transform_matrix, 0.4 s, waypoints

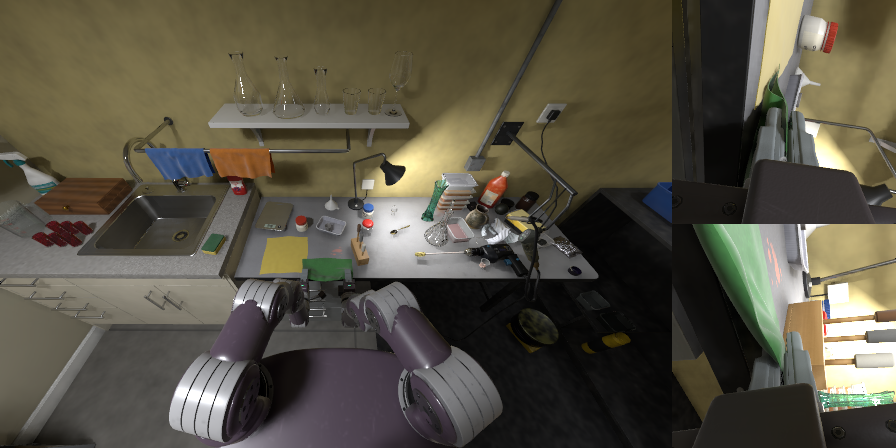R 547 -55 828, 98 1 -17, 17 0 98, 7. L 548 141 829, 99 0 -17, 17 0 99, 7. Base. Head 0 48. Camera 22 0 1753, 67 0 -74, 0 -100 0
right matrix: -0.010 0.174 0.985 0.547 1.000 0.002 0.010 -0.055 0.000 0.985 -0.174 0.828; gripper: 0.007
left matrix: -0.004 0.172 0.985 0.548 1.000 0.000 0.005 0.141 0.001 0.985 -0.172 0.829; gripper: 0.007
base: 0.000 0.000 0.000
head: -0.002 0.838

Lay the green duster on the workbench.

right matrix: -0.010 0.175 0.984 0.546 1.000 -0.006 0.011 -0.055 0.008 0.984 -0.175 0.828; gripper: 0.018
left matrix: -0.005 0.172 0.985 0.547 1.000 -0.001 0.005 0.140 0.001 0.985 -0.172 0.829; gripper: 0.004
